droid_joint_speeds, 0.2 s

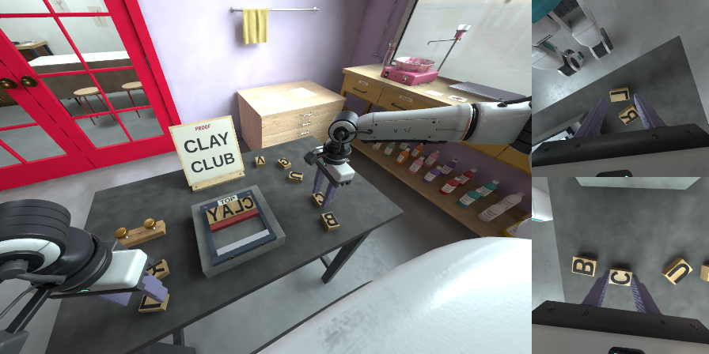R joints 106 69 -120 109 -90 74 -45, 413 -366 28, 0 -1 -100, 99 -13 0, 49. L joints 70 45 -75 130 -100 100 -118, 333 158 63, 1 0 -100, 34 94 1, 63. Torso joints 363. Base. Camera 144 -35 495, 65 -30 -70, -42 -91 0

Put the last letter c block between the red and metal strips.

[0.11, 0.03, 0.08, 0.06, 0.07, 0.16, 0.01, 0.69, 0.00, 0.00, 0.00, 0.00, 0.00, 0.00, 0.00, 0.50, 0.000, 0.000, 0.000, 0.00]
